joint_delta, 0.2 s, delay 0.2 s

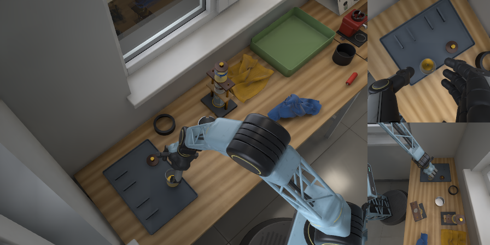R joints -9 33 -23 121 64 25 -6, 677 -58 165, 29 14 -95, 47 -88 2, 70, tips 0 -48 176, 30 46 178, 0 46 178, -30 46 178. Torso joints 531. Camera 340 422 1564, 24 -43 -87, -91 -41 -5

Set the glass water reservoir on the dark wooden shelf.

R527520533503584480446501t500500500i500500500m500501500r500500500
